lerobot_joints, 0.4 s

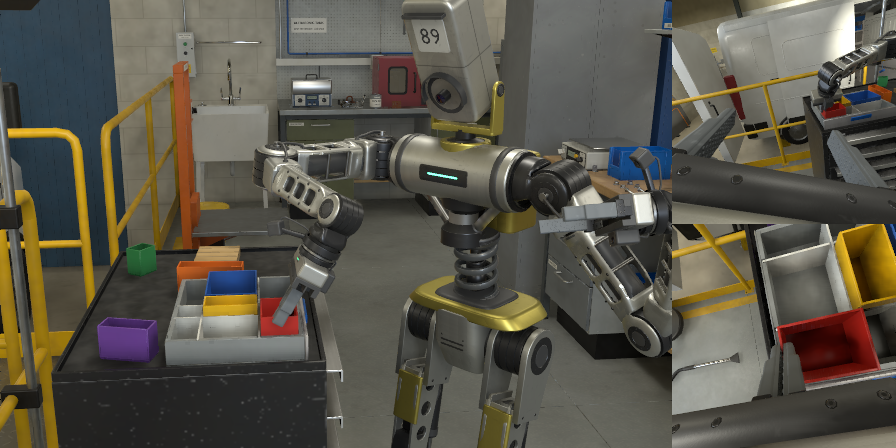R joints 94 6 -97 83 -113 97 115, 518 -29 80, 39 -32 -86, -63 -78 0, 2. L joints -7 37 70 128 118 -85 131, 300 361 286, 75 -66 -7, -63 -66 -41, 110. Torso joints 480. Base. Camera 1313 911 586, -68 -68 -27, -71 70 0
{"right_j1.pos": 93.5, "right_j2.pos": 6.3, "right_j3.pos": -97.0, "right_j4.pos": 82.7, "right_j5.pos": -113.0, "right_j6.pos": 97.0, "right_j7.pos": 114.5, "right_grip.pos": 2, "left_j1.pos": -7.2, "left_j2.pos": 37.4, "left_j3.pos": 69.6, "left_j4.pos": 127.8, "left_j5.pos": 118.0, "left_j6.pos": -85.0, "left_j7.pos": 130.6, "left_grip.pos": 100, "t1.pos": 480.2, "forward.pos": 0.0, "left.pos": 0.0, "turn_left.pos": 0.0}

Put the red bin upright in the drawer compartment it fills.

{"right_j1.pos": 92.2, "right_j2.pos": 6.2, "right_j3.pos": -97.9, "right_j4.pos": 82.5, "right_j5.pos": -114.1, "right_j6.pos": 95.9, "right_j7.pos": 115.2, "right_grip.pos": 0, "left_j1.pos": -7.2, "left_j2.pos": 37.4, "left_j3.pos": 69.6, "left_j4.pos": 127.8, "left_j5.pos": 118.0, "left_j6.pos": -85.0, "left_j7.pos": 130.6, "left_grip.pos": 100, "t1.pos": 480.3, "forward.pos": 0.0, "left.pos": 0.0, "turn_left.pos": 0.0}
